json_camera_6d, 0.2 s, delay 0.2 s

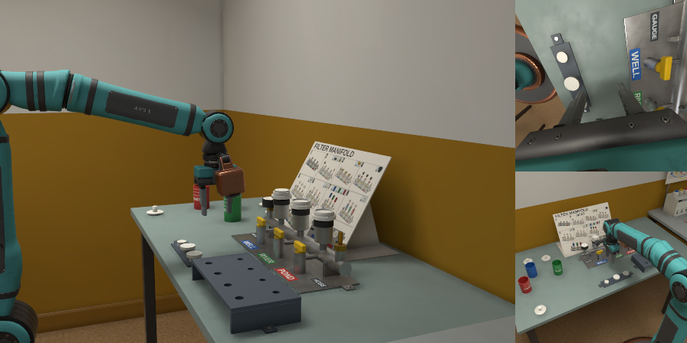R -111 103 1401, 0 99 16, 93 -6 35, 58. Camera 439, 0 -99 -16
{"arm": {"position": [-0.111, 0.103, 1.401], "rotation": [-0.359, -0.152, 0.921, 0.933, -0.060, 0.354], "gripper": 0.058}}

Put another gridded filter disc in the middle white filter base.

{"arm": {"position": [-0.182, 0.156, 1.380], "rotation": [-0.360, -0.151, 0.921, 0.933, -0.056, 0.355], "gripper": 0.058}}
